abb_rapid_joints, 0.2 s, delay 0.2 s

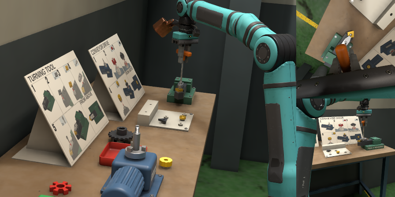R joints 42 12 75 1 93 -10, 594 -486 198, 1 0 -100, 54 84 1, 19. Camera 85 1523 643, 30 -91 -29, -94 -33 7
MoveAbsJ [42.5,12.4,74.6,0.5,92.6,-9.7], vmax, fine, tool0;
g_MoveTo 19.5;

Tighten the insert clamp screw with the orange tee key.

MoveAbsJ [42.2,12.4,74.6,-0.3,92.6,41.6], vmax, fine, tool0;
g_MoveTo 0.3;
